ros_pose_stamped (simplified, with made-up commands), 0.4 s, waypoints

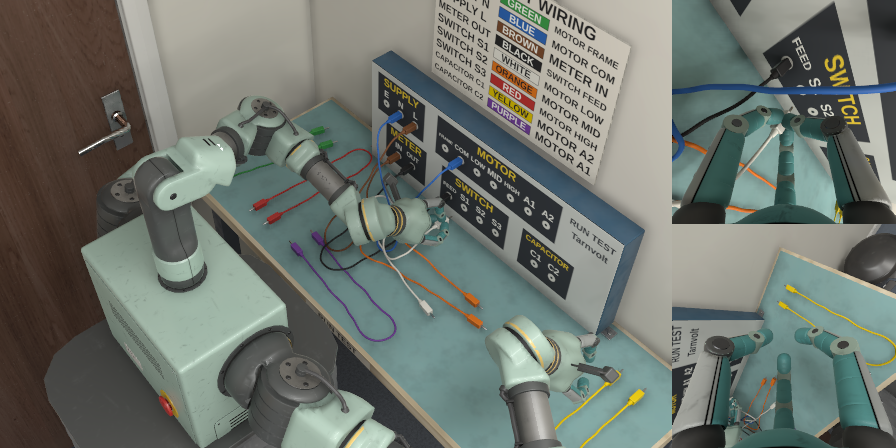R 487 -370 199, 64 -6 -77, -76 7 -64, 30, tips 0 -23 146, 20 11 147, -20 11 147. L 617 78 74, 82 -1 -57, 57 -1 82, 3, tips 0 5 141, 10 -3 144, -12 -3 144. Base. Camera -261 -752 1411, 40 54 -75, 78 -62 -3
right_pose: {position: {x: 0.4870, y: -0.3703, z: 0.1987}, orientation: {x: -0.634, y: 0.694, z: -0.253, w: 0.230}}
right_gripper: {position: 0.0298}
right_thumb: {thumb_x: 0.0000, thumb_y: -0.0230, thumb_z: 0.1463}
right_index: {index_x: 0.0200, index_y: 0.0112, index_z: 0.1468}
right_middle: {middle_x: -0.0197, middle_y: 0.0114, middle_z: 0.1466}
left_pose: {position: {x: 0.6168, y: 0.0784, z: 0.0742}, orientation: {x: 0.631, y: 0.623, z: 0.324, w: 0.329}}
left_gripper: {position: 0.0026}
left_thumb: {thumb_x: 0.0000, thumb_y: 0.0051, thumb_z: 0.1413}
left_index: {index_x: 0.0099, index_y: -0.0027, index_z: 0.1440}
left_middle: {middle_x: -0.0122, middle_y: -0.0030, middle_z: 0.1441}
base: {forward: 0.0000, left: 0.0000, turn_left: 0.000}

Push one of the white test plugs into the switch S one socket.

right_pose: {position: {x: 0.4868, y: -0.3695, z: 0.1992}, orientation: {x: -0.634, y: 0.693, z: -0.254, w: 0.230}}
right_gripper: {position: 0.0297}
right_thumb: {thumb_x: 0.0000, thumb_y: -0.0226, thumb_z: 0.1464}
right_index: {index_x: 0.0198, index_y: 0.0112, index_z: 0.1469}
right_middle: {middle_x: -0.0196, middle_y: 0.0115, middle_z: 0.1467}
left_pose: {position: {x: 0.6298, y: 0.0802, z: 0.0729}, orientation: {x: 0.629, y: 0.626, z: 0.325, w: 0.327}}
left_gripper: {position: 0.0258}
left_thumb: {thumb_x: 0.0000, thumb_y: -0.0070, thumb_z: 0.1332}
left_index: {index_x: -0.0261, index_y: 0.0108, index_z: 0.1115}
left_middle: {middle_x: 0.0258, middle_y: 0.0090, middle_z: 0.1111}
base: {forward: 0.0001, left: 0.0000, turn_left: 0.000}
